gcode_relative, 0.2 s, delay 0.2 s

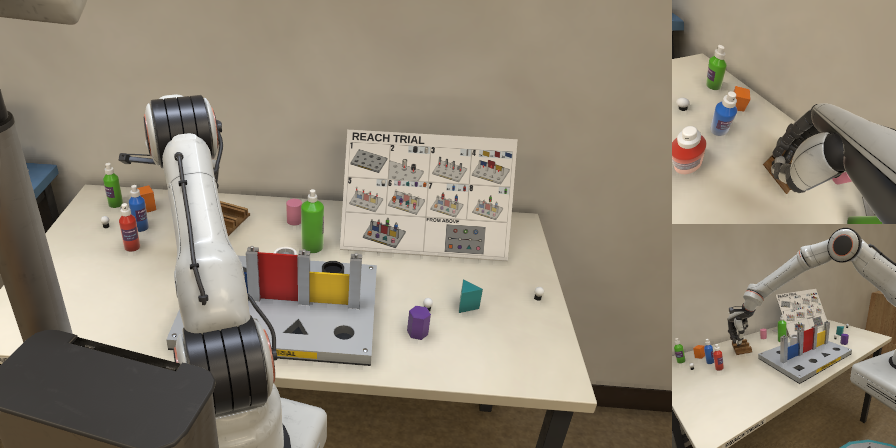R 723 434 851, 2 2 -100, 97 23 2, 8, tips 22 49 176, 33 78 178, 9 80 178, -14 59 80, -31 59 72. Base. Camera -490 -313 1736, 80 24 -56, 30 -95 2

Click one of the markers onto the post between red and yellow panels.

G91 G1 X-18.2 Y-38.6 Z17.6 A-0.2 B0.2 C0.8 S0.0
